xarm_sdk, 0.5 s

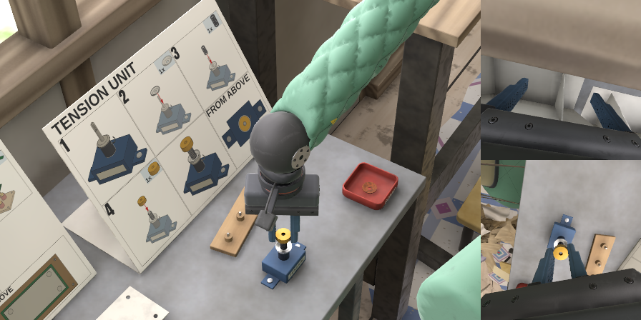R 480 -150 87, 0 0 -100, 85 52 0, 24. L 913 139 196, 0 0 -100, 0 -100 0, 110. Camera 35 500 1096, 43 -54 -73, -81 -58 -5
right.set_servo_cartesian([480.0, -150.1, 87.1, -179.8, 0.0, 121.3])
right.set_gripper_position(183)
left.set_servo_cartesian([912.8, 138.6, 196.0, -179.9, 0.1, 0.0])
left.set_gripper_position(850)

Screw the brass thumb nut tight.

right.set_servo_cartesian([480.4, -149.9, 92.2, -179.8, 0.2, 121.4])
right.set_gripper_position(323)
left.set_servo_cartesian([912.9, 138.7, 195.9, -179.9, 0.1, 0.0])
